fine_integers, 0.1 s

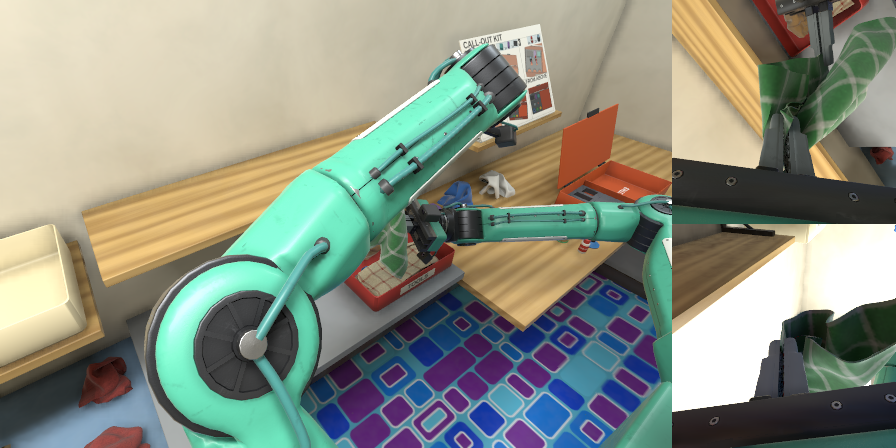R 609 -135 1153, 32 91 27, -91 37 -19, 2. L 570 -123 1313, 66 -10 -75, -47 72 -51, 3. Base. Camera 183 281 1605, 64 -46 -61, -58 -81 -1
60921,-13550,115255,-8858,10239,8826,194,56958,-12265,131266,-8769,23104,-4673,272,0,0,0

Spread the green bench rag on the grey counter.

60881,-14174,115397,-9245,10537,8518,24,56691,-11819,131361,-8810,23181,-4991,33,0,-8,1
